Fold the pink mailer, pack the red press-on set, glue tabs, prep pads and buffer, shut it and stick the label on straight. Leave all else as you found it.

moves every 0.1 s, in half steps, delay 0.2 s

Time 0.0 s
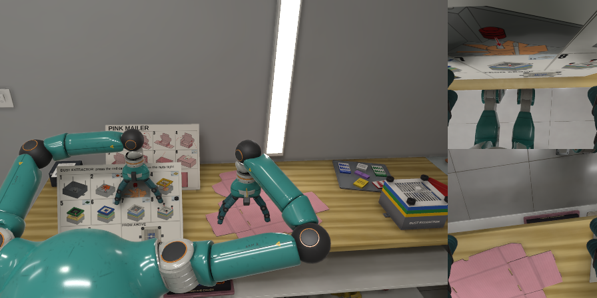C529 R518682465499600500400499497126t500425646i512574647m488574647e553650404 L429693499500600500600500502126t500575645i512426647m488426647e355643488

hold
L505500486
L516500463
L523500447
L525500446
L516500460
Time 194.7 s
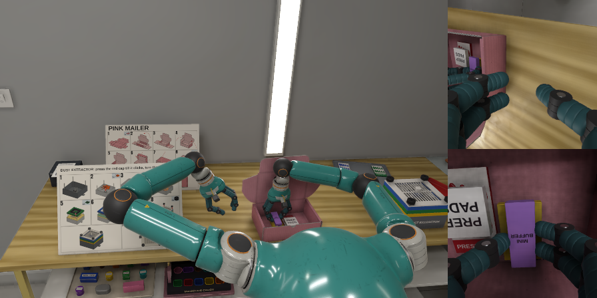C529 R555731527498600504402499480022t500480645i512519646m488519646e629680508 L507702502549587509415550484026t500522645i512479646m488479646e434651435

Rt500499500i500501500m500501500
Rt500498500i500502500m500502500
Rt500497500i500504500m500503500
Rt500496500i500505500m500504500
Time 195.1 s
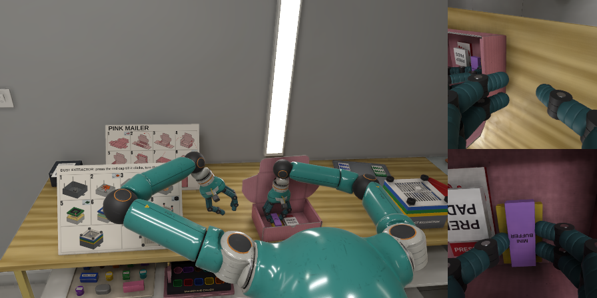C529 R555731527498600504402499480024t500479646i512520646m488520646e629680508 L507702502549587509415550484026t500522645i512479646m488479646e434651435

Rt500492500i500508500m500507500
hold
Rm500505500
hold
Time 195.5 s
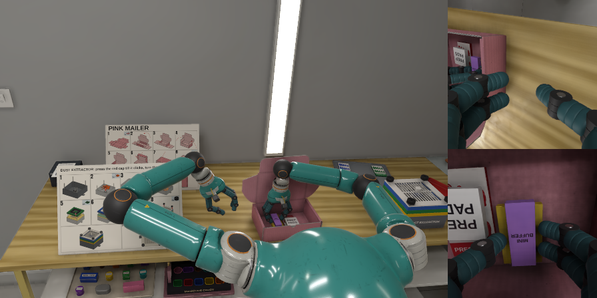C529 R555731527498600504402499480033t500474646i512525646m488524646e629680508 L507702502549587509415550484026t500522645i512479646m488479646e434651435

hold
R500498500
R500496500
R500496500
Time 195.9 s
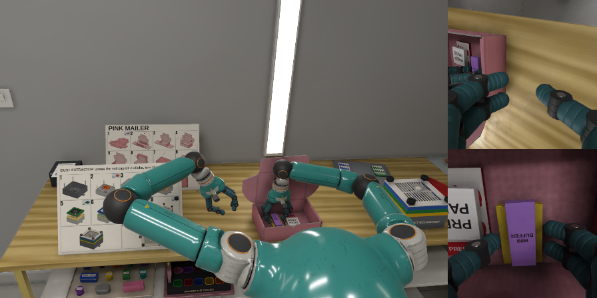C529 R555731527498600504402499480042t500470646i512529646m488529646e629680508 L507702502549587509415550484026t500522645i512479646m488479646e434651435

R500492500
R500468500
R503440500499502501500t500505500i500497501m500497501
R508420500i500496501m500496501
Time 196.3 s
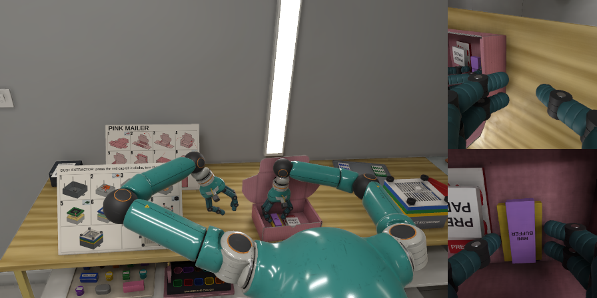C529 R555729527498600503402499480042t500470646i512529646m488529646e629680508 L507702502549587509415550484026t500522645i512479646m488479646e434651435

R521414501496504501500t500505500i500495500m500495500
R544422501492508503500t500505500i500494500m500494500e534456497
R564434501489510506500t500503499i500497499m500497499e559448491
R574440502487512507500t500506499i500495499m500495499e571454485
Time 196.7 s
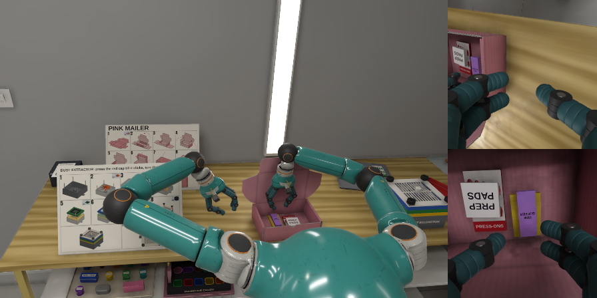C529 R560710527496600500401497484031t500475646i512524647m488524647e633670508 L507702502549587509415550484026t500522645i512479646m488479646e434651435

R578442500486514506500t500502500i500499500m500498500
R578446500485514507500t500504499i500497499m500497499e568472479
R578448500485514507500t500498501i500500501m500500501e566466475
R578444500486514506500e560468472 Le501494499
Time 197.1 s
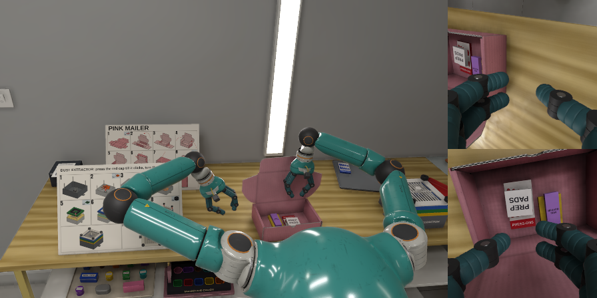C529 R576698527490599491401490494024t500480645i512521646m488521646e648661504 L507703502549587509415550484026t500522645i512479646m488479646e434651435

R578442500486512506500e552470472
R579448502485512507500t500499500e549468470
R576442505486514509500e543468470 L504500501t500505500i500495500m500494500
R571450508478522512500e532484478 L527504504502498507500t500513500i500487500m500486500
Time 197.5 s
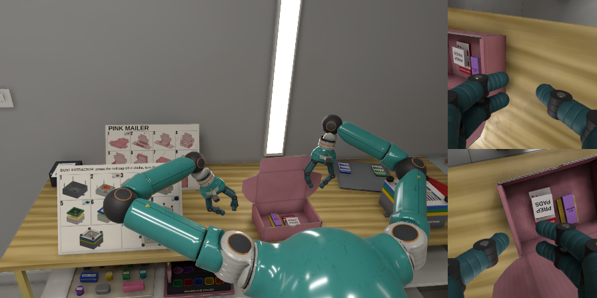C529 R593685527483597482401484505026t500478646i512521647m488521647e661654497 L507702502549587509415550484026t500522645i512479646m488479646e434650435

R558454515469530515500e520488486 L554506508502496513500t500519500i500481500m500480500
R534472525463536517500e503492497 L577510513502494518500e532490576
R507490532461538520500e490506507 L591512516503494523500m500491500
R493498535459538522500 L595514514503494523500i500496500
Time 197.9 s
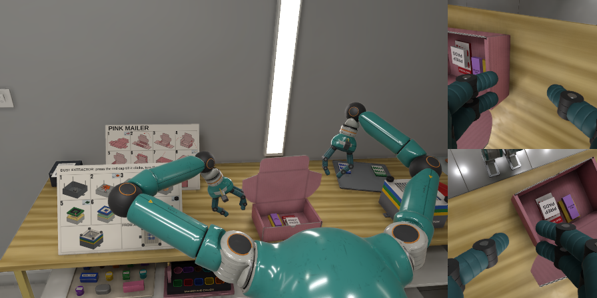C529 R605676529471590469406478525026t500478645i512521647m488521647e666652494 L515703503543590511412544483055t500537645i512465646m488465647e436649441

R492500534458538520500 L594512516503494523500
R492500531458540520500 L596514516503492523500
R491500533459540522500 L596512516503492523500e607472591
R491500533459540522500 L595512514503494523500e618470579
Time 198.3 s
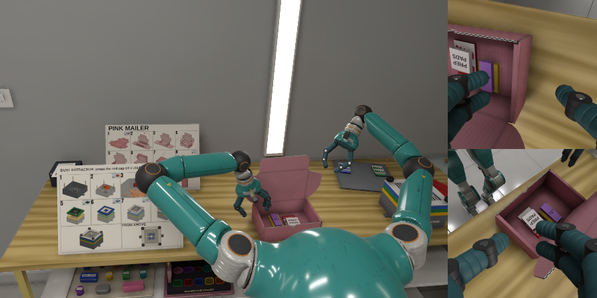C529 R603674537443568454424478562026t500478645i512521647m488521647e662656497 L537707507524596515406527479066t500542645i512459646m488459647e455645468

R489500531459540522500 L595512514503494523500
R490500530461540520500e517546494 L596514516503494523500
R489500528461540520500e521558495 L594514516503494523500
R492500526465534519500e521558490 L582512513503494520500
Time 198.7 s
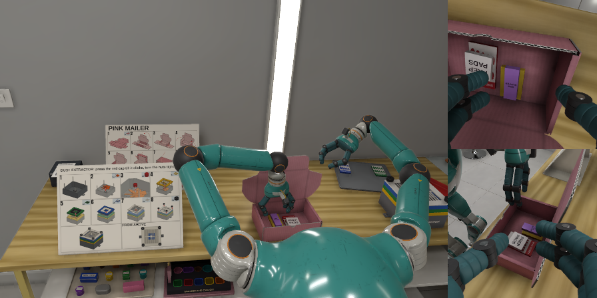C529 R600673545421543457449492586026t500478645i512521647m488521647e663664498 L558710510506598518404510474066t500542645i512459646m488459647e482640483

R493500521473528516500e520544491 L567510509504496516500
R494500511486516509500e513528493 L535506504503498508500
R497500503494506503500 L510500501
hold
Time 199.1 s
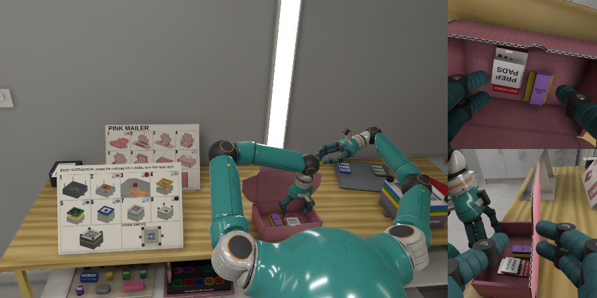C529 R599673549409526467468506594026t500478645i512521647m488521647e667674497 L572712512493598520404499471066t500542645i512459646m488459647e503639488

hold
hold
hold
R479500496503500500500 L499526499
